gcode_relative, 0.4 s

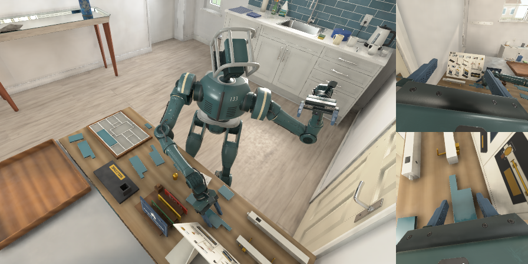R 628 90 19, 34 60 -73, 87 -49 0, 66. L 323 380 455, 95 -32 -7, -32 -93 -18, 110. Base. Camera 1035 14 936, -71 -9 -70, -22 97 9

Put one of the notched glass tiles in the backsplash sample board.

T1 G91 G1 X0.1 Y0.2 Z-0.3 A0.0 B0.0 C-0.3 S40.4
